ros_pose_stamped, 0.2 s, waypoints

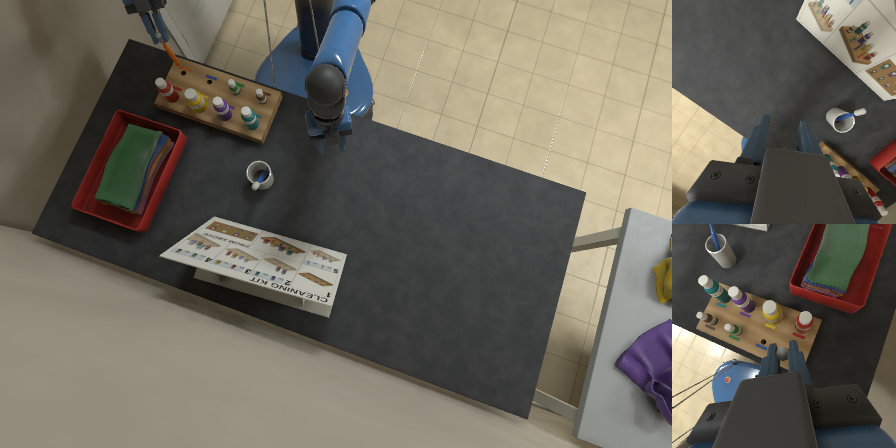R 396 -326 214, 53 20 -82, 35 -94 0, 16. L 660 188 277, 15 5 -99, 32 -95 0, 41. Base. Camera 1008 255 1188, -17 -3 -98, -15 99 0
right_pose: {position: {x: 0.3956, y: -0.3259, z: 0.2140}, orientation: {x: -0.939, y: -0.170, z: -0.294, w: 0.052}}
right_gripper: {position: 0.0158}
left_pose: {position: {x: 0.6597, y: 0.1876, z: 0.2771}, orientation: {x: -0.983, y: -0.162, z: -0.079, w: 0.014}}
left_gripper: {position: 0.0405}
base: {forward: 0.0000, left: 0.0000, turn_left: 0.000}

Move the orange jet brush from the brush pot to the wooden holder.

right_pose: {position: {x: 0.3951, y: -0.3275, z: 0.2067}, orientation: {x: -0.931, y: -0.209, z: -0.291, w: 0.064}}
right_gripper: {position: 0.0005}
left_pose: {position: {x: 0.6596, y: 0.1875, z: 0.2771}, orientation: {x: -0.983, y: -0.162, z: -0.079, w: 0.014}}
base: {forward: 0.0001, left: 0.0000, turn_left: 0.000}
